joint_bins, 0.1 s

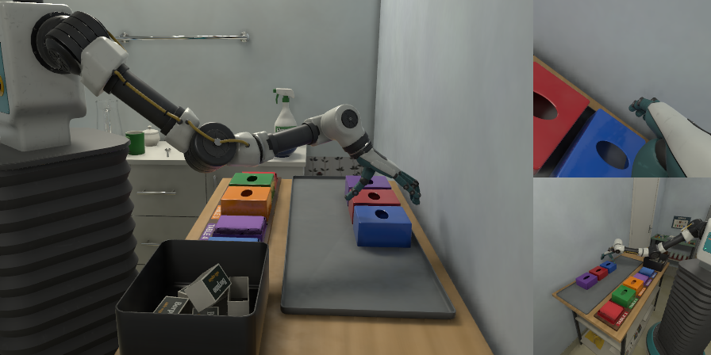R joints 35 30 60 3 -68 38, 554 -563 95, 0 1 -100, 65 -76 -1, 96, tips 15 -32 111, 21 125 112, 4 125 113, -13 125 110, -29 121 89. Torso joints 399. Base. Camera -456 -1178 486, 68 68 -28, 70 -71 -1

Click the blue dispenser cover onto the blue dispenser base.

128 126 123 126 133 129 255 128 128 128 128 128 128 128 128 128 128 128 128 128 128 128 128 128 128 128
